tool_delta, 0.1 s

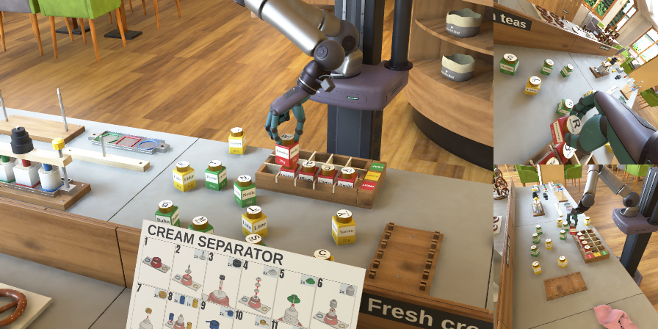R 72 690 1401, 0 100 0, -99 0 -13, 31, tips 15 22 125, 24 67 126, 6 67 125, -10 41 57, -21 41 52. Base. Camera 881, -2 48 88, 100 5 0

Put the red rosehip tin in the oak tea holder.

R442518500500500482485t501516497i499492498m500493498r500500500l500501499 B500500500
